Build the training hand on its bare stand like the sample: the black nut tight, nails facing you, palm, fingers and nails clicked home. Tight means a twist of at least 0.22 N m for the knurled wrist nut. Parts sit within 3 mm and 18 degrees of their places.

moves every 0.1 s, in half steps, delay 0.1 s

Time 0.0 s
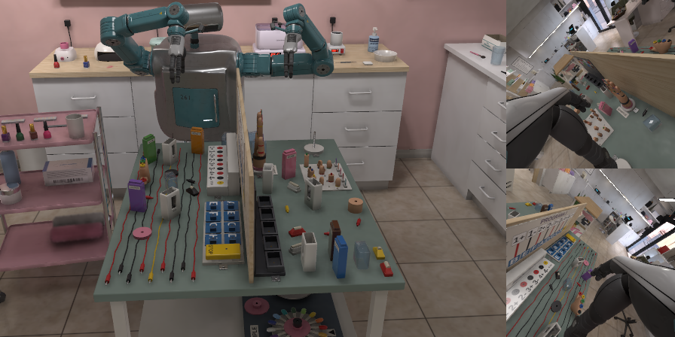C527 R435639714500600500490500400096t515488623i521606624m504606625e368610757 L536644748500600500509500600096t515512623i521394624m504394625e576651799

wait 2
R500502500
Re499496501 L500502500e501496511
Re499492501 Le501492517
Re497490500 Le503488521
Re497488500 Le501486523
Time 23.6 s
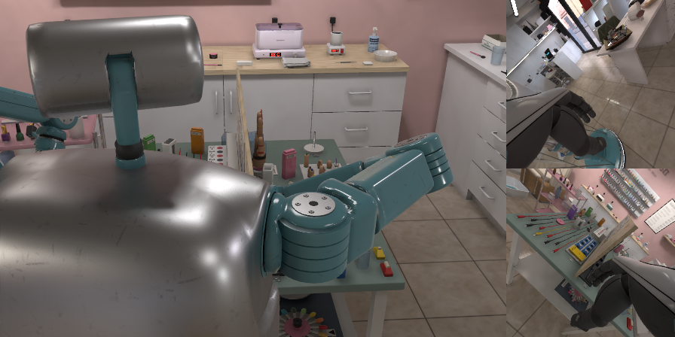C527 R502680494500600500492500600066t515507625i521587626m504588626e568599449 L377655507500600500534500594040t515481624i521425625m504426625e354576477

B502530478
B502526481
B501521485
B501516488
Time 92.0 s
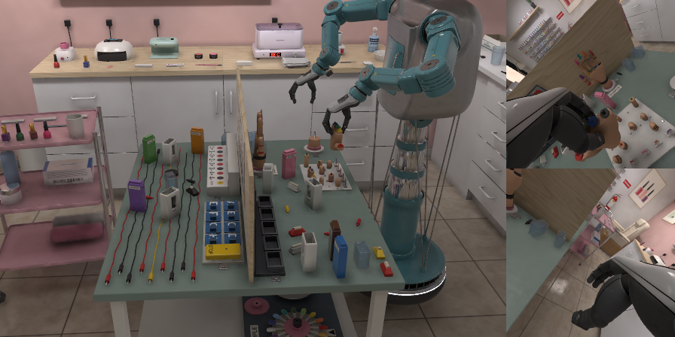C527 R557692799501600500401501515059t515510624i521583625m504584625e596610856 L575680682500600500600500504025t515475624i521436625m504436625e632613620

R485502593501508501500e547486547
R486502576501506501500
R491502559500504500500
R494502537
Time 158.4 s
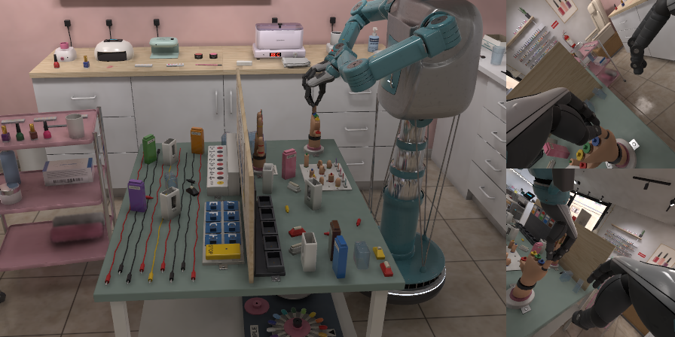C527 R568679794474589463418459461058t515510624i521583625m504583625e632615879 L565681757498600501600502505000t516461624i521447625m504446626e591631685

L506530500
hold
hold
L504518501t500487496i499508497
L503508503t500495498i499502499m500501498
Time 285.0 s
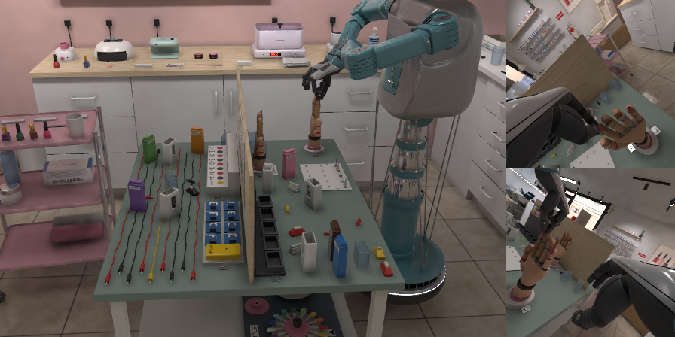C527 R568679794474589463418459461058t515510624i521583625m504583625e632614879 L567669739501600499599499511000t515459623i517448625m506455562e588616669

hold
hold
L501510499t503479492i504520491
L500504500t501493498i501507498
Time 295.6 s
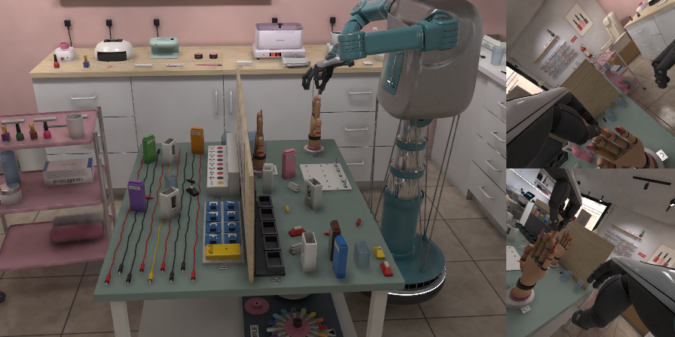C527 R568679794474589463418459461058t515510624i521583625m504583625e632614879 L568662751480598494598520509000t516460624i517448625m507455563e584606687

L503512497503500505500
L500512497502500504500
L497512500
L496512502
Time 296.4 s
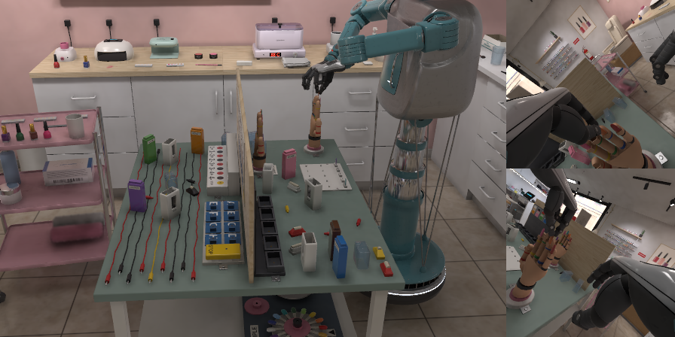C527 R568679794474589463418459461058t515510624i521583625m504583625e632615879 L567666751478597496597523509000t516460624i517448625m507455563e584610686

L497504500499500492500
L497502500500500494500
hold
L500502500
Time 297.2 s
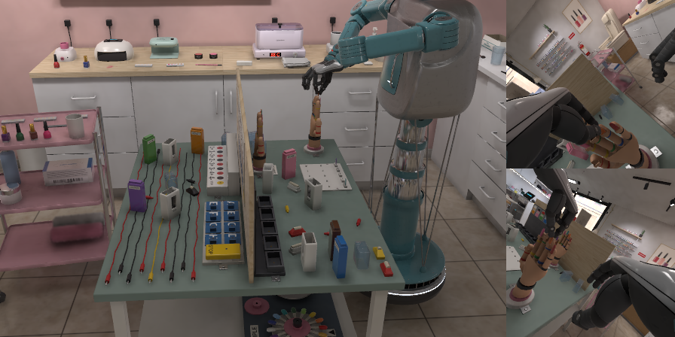C527 R568679794474589463418459461058t515510624i521583625m504583625e632615879 L567667751483599497598517509000t516460624i517448625m507455563e584610685

L500506500t504476489i505524487
L500508500t504475489i505525487
L501512499
L501516499
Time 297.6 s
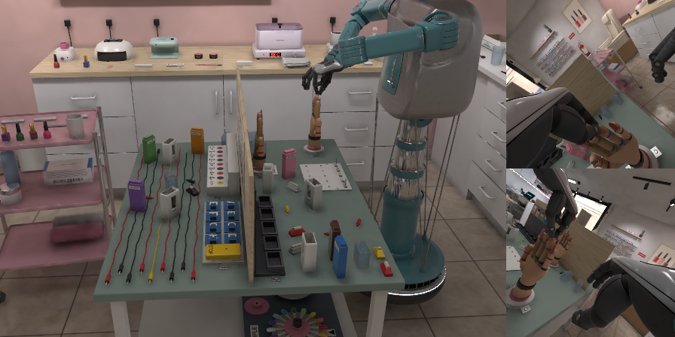C527 R568679794474589463418459461058t515510624i521583625m504583625e632614879 L567667751483599497598517509000t516459624i517449625m507455563e584610685

L501518499
L503522497
hold
Lt503477489
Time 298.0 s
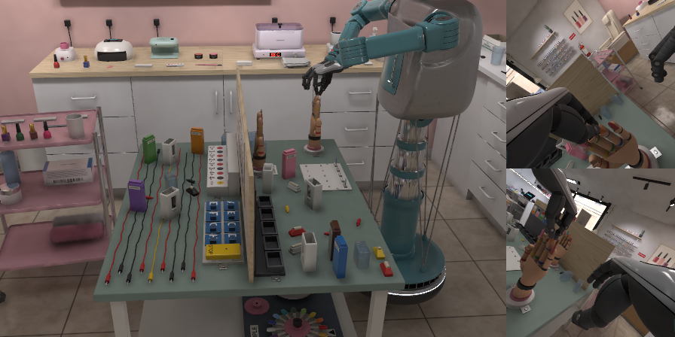C527 R568679794474589463418459461058t515510624i521583625m504583625e632615879 L567668751482598497598518510000t516458623i517448625m507455563e584611685

hold
hold
L499512499t501488495i502514494
L499506499t500501500i500501500
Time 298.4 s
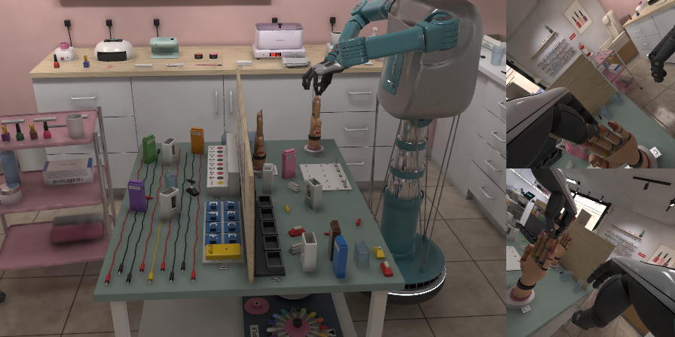C527 R568679794474589463418459461058t515510624i521583625m504583625e632615879 L567668751482598497598518510000t515458623i517448625m507455563e584611685

L499504499i500499500e499494501
L499502499t500501500i500499500
L500486500t500502500i500499499
L500466500t501503500i500498499
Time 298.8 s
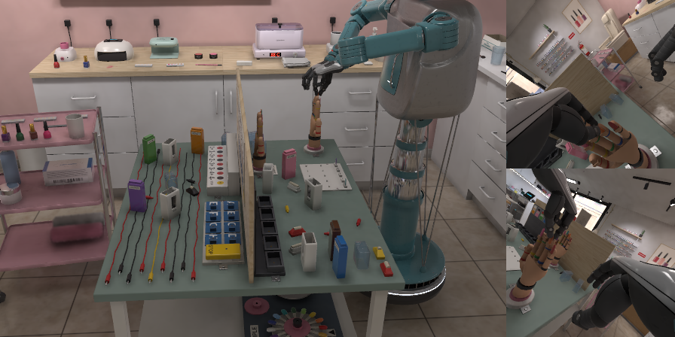C527 R568679794474589463418459461058t515510624i521583625m504583625e632615879 L567668751483599497598517509000t515460623i516445626m507455563e584610685

L501446490t500507500i499493499m500502503
L504442474t500505501m500501504
L509472444500500497500t500504501i499496501m500501507e503474442
L515514420501502496500
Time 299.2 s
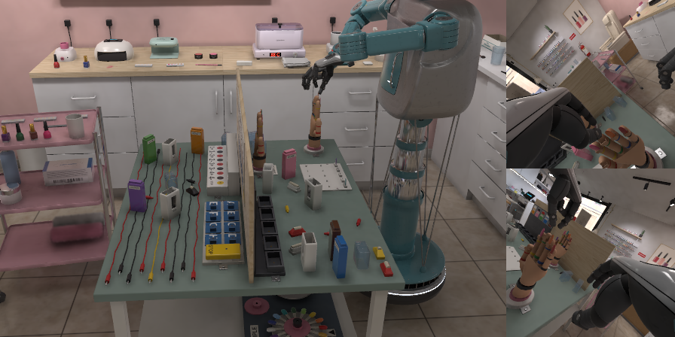C527 R568679794474589463418459461058t515510624i521583625m504583625e632614879 L567659749483599497598517509003t515466624i516440625m507456566e584605682

L517546408500502494500m500500502
L517562408500500494500m499500502
L517566411500500494500e534520413
L519566412501502493500m500500502e541514414
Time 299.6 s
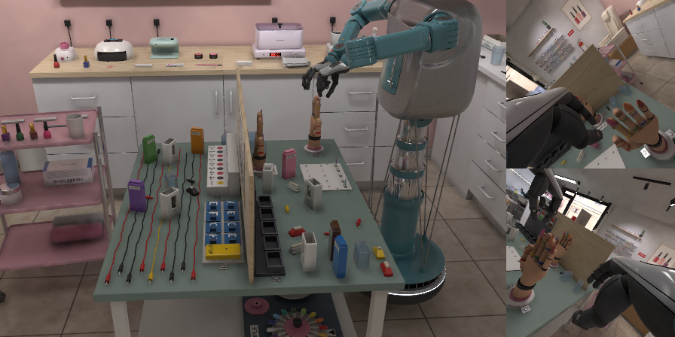C527 R568679794474589463418459461058t515510624i521583625m504583625e632614879 L571665731486599497599514509005t515467624i515439626m507456570e588607664

L517564411501502493500m500500502e550514413
L517564411501502493500m500500502e556514416
L517564411m500500502e559512421
L517564411500502494500e565510427
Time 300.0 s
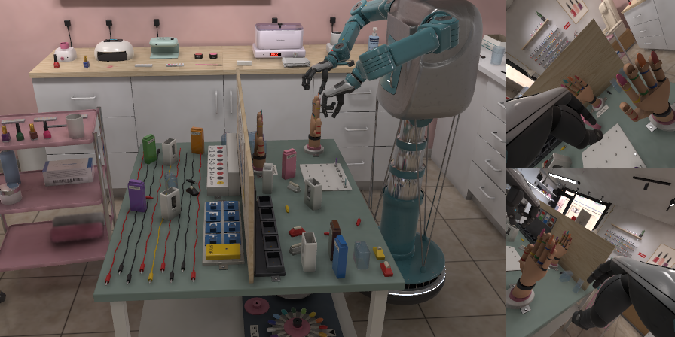C527 R568679794474589463418459461058t515510624i521583625m504583625e632614879 L574679713491600498599509507005t515467624i515439626m506457573e598610646

L516566413501502493500e567506434
L516566413501502493500e575512436
L517564411501502493500e580512440
L517564411e582514447
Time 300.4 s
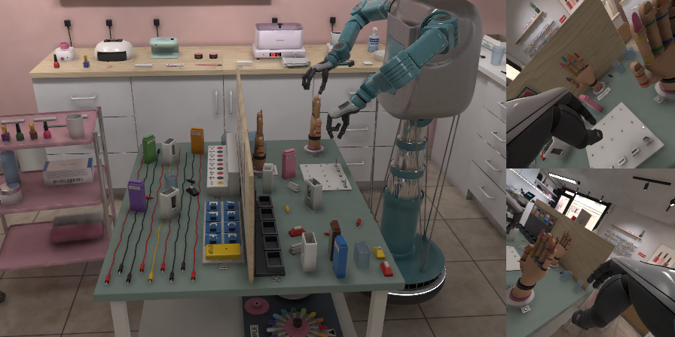C527 R568679794474589463418459461058t515510624i521583625m504583625e632614879 L578693694496600499600505506005t515467624i515439626m506457574e612612631

L517564411501500496500e577512458
L517564414501500496500
L514556421501500496500
L513548434
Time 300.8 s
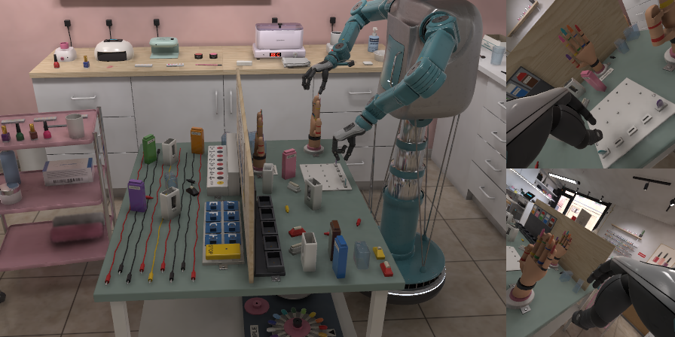C527 R568679794474589463418459461058t515510624i521583625m504583625e632614879 L582706676499600499600501505005t515467624i515439626m506457574e627614622

L511538448500500497500
L508528461
L503514479
hold
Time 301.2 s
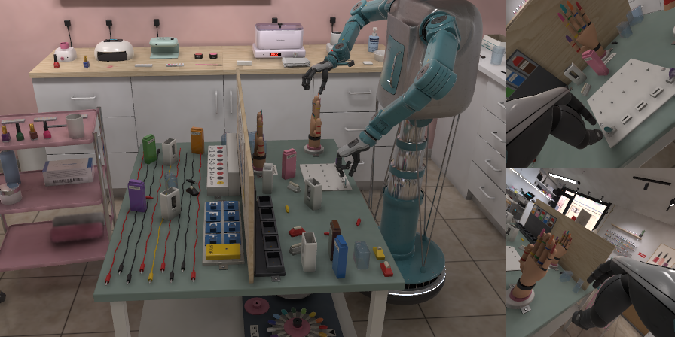C527 R568679794474589463418459461058t515510624i521583625m504583625e632614879 L584715664501600499600499505005t515467624i515439626m506457574e633615620

hold
hold
L498508514501502501500
L496518526
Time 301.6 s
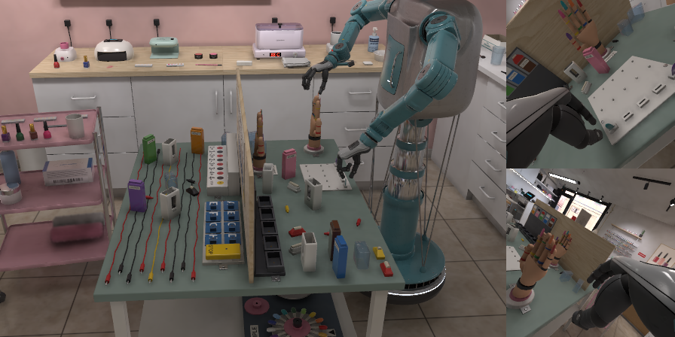C527 R568679794474589463418459461058t515510624i521583625m504583625e632614879 L584715664501600499600499505005t515467624i515439626m506457574e633615620

L496522523500500503500
L499520513
L500512506
hold
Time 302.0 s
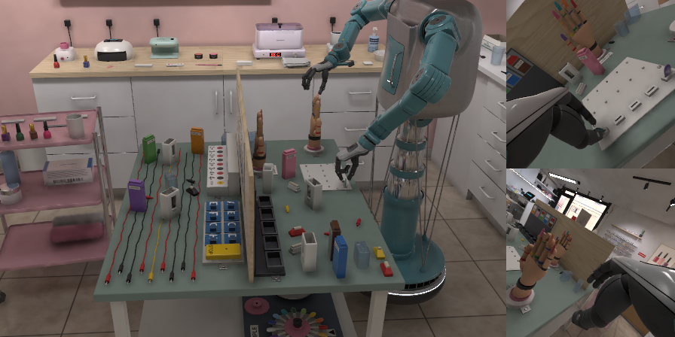C527 R568679794474589463418459461058t515510624i521583625m504583625e632614879 L584719668500600500600500505005t515467624i515439626m506457574e630619622

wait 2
Lt500495500i501506500
hold
Lt500495500i501507500
Lt500495500i501506499
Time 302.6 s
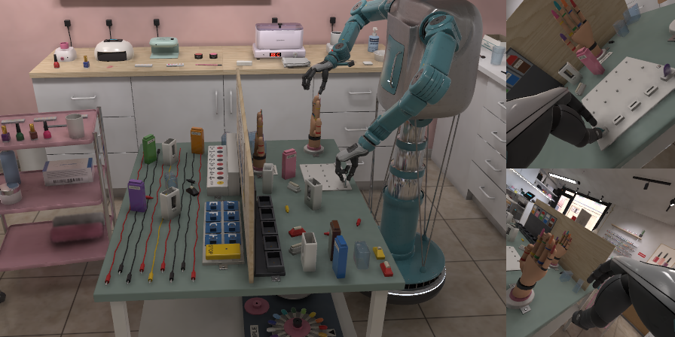C527 R568679794474589463418459461058t515510624i521583625m504583625e632614879 L584720668500600500600500505000t515464624i516443626m506457574e630619623

Lt500496500
Lt500500499
Lt500495498i501506498m500500499
Lt501490496i502511496m500500497
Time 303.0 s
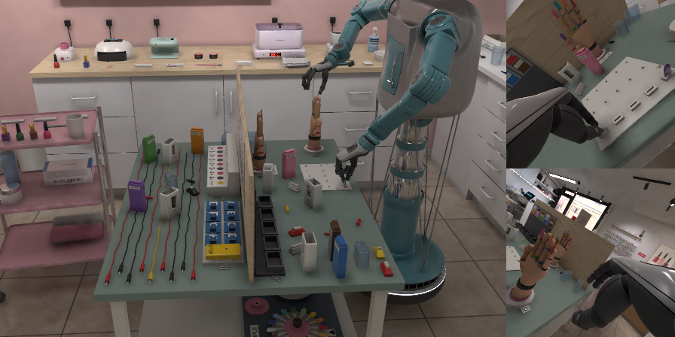C527 R568679794474589463418459461058t515510624i521583625m504583625e632614879 L584720668500600500600500505000t515462624i517447626m506457574e630619623

Lt501487495i502513495
Lm500500497
L500490500t501488496m500500497e497490497
L500474500m500500497
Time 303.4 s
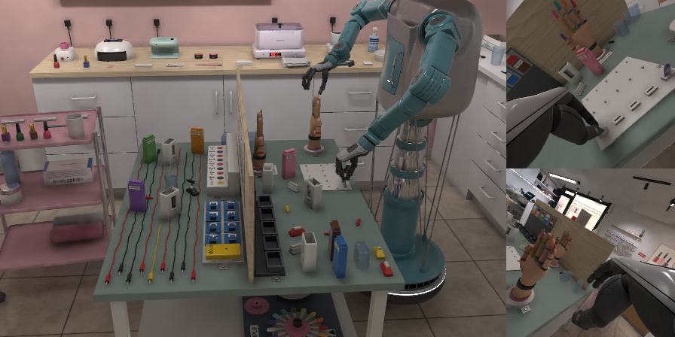C527 R568679794474589463418459461058t515510624i521583625m504583625e632614879 L584720668500600500600500505000t515460624i517448625m506456571e630619623

L500454506m500500497
L498436517501500501500
L492424536500500503500m500500497
L488422559500498503500e480482504
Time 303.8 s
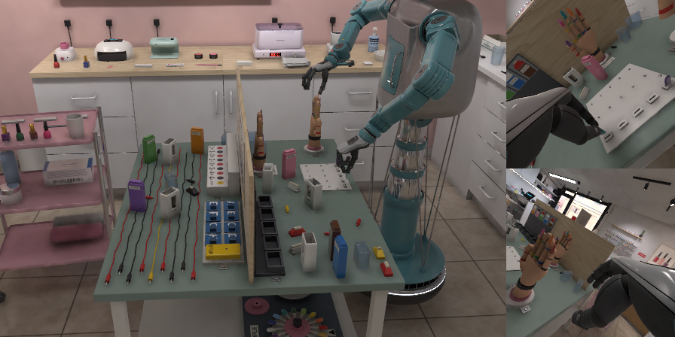C527 R568679794474589463418459461058t515510624i521583625m504583625e632614879 L583711669499600500600501505000t515460624i517448625m506456567e632614620

L483424576499498504500m500500497e457494518
L483430586500496506500e441500528
L483434589500496506500e432506538
L482436590500496506500t502488496m500499499e424506547
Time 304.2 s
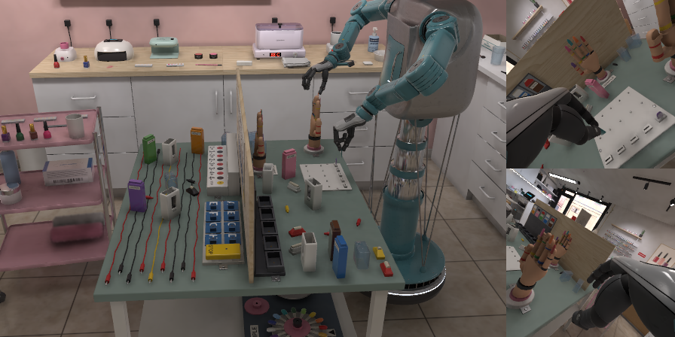C527 R568679794474589463418459461058t515510624i521583625m504583625e632614879 L580695683496600500600504507000t515460624i517448625m506456564e625612623

L482436590499496507500e420506557
L482436590e419502567
L482434590499496507500e421502574
L482436590499496507500e424500583
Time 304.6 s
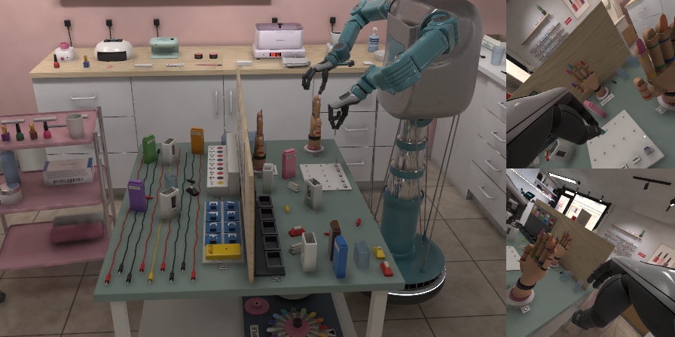C527 R568679794474589463418459461058t515510624i521583625m504583625e632615879 L576680705491600499599509510000t515460624i517448625m506455563e605613639

L482436590499496507500e429494589
L482436590499496504500e436488593
L483434592500498506500e446486594
L482436590500498506500e455484596
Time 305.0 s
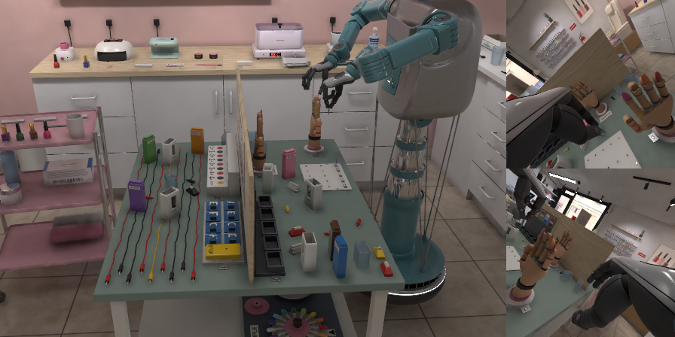C527 R568679794474589463418459461058t515510624i521583625m504583625e632614879 L573668721487599499598513512000t515460624i517448625m506455563e594612653

L481446588499498504500e461472596
L482460583499498504500e466458590
L487486563e480474571
L492514536
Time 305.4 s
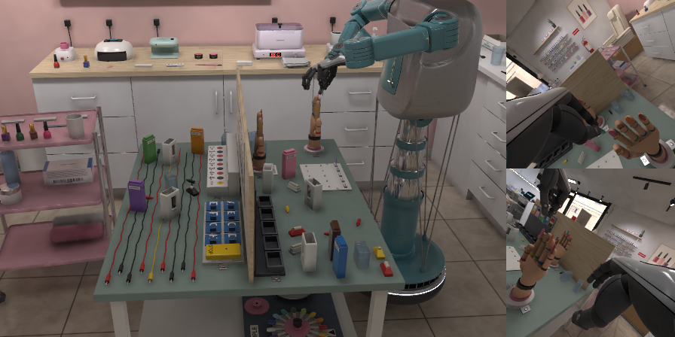C527 R568679794474589463418459461058t515510624i521583625m504583625e632614879 L569656739484599498598516514000t515460624i517448625m506455563e585606673

L497524513
L500516503501500501500
hold
hold
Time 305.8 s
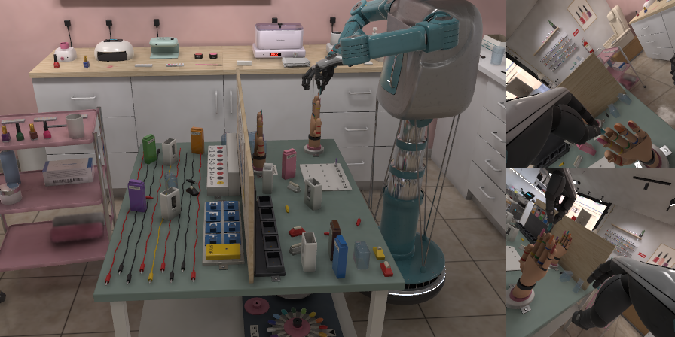C527 R568679794474589463418459461058t515510624i521583625m504583625e632614879 L568659744483599498598517514000t515460624i517448625m506455563e585607678

hold
L499502499
L499504501503498500500
L500508503503496500500
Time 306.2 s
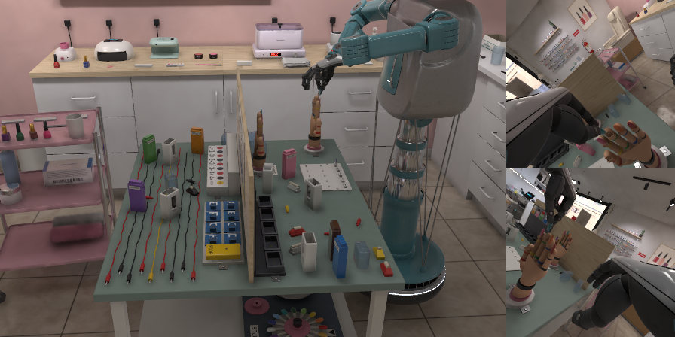C527 R568679794474589463418459461058t515510624i521583625m504583625e632614879 L568660744483599498598517514000t515460624i517448625m506455563e585608678

L500510503504496501500
L499512501
L497512500501500501500
L497512500
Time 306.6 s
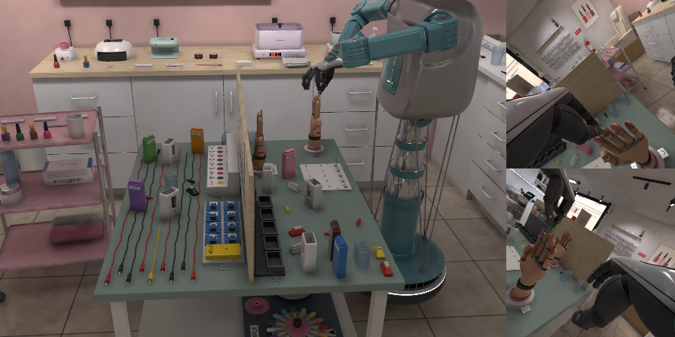C527 R568679794474589463418459461058t515510624i521583625m504583625e632614879 L568662745483599500597517516000t515460624i517448625m506455563e585609678

L497512500
L497512500
L499510499500500497500
L499508499501500493500
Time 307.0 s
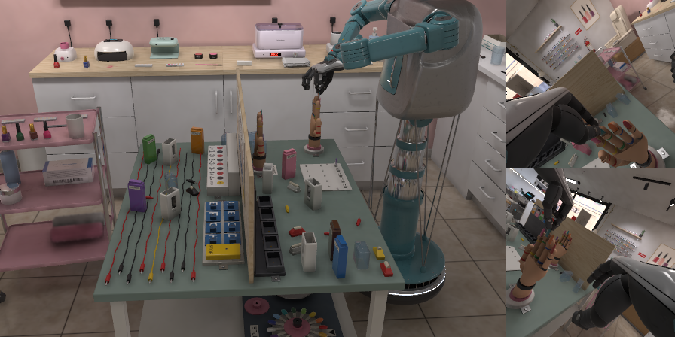C527 R568679794474589463418459461058t515510624i521583625m504583625e632614879 L567664745483598500597517516000t515460624i517448625m506455563e585611678

L497508500502500491500
L497506500501500493500
L497504500500500494500
hold
